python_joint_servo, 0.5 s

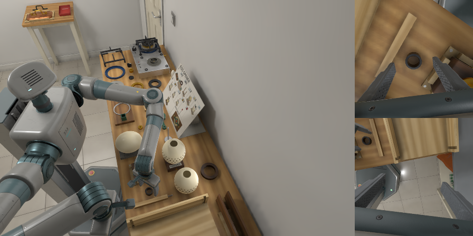R joints -6 118 23 121 -58 88 -142, 409 -429 325, 0 0 -100, 0 -100 0, 128. L joints 90 -6 -100 92 90 -79 156, 482 -172 45, 0 0 -100, -85 53 0, 86. Torso joints 677. Base. Camera 619 -641 1166, 0 65 -76, 100 2 2
right.servo_j([-0.105, 2.060, 0.399, 2.119, -1.017, 1.535, -2.478])
right.gripper.move(0.128)
left.servo_j([1.574, -0.102, -1.753, 1.610, 1.563, -1.383, 2.728])
left.gripper.move(0.086)
torso.move(0.677)
base.move(0.000, 0.000, 0.000)

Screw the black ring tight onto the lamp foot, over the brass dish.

left.servo_j([1.573, -0.104, -1.753, 1.606, 1.563, -1.383, 2.734])
left.gripper.move(0.065)
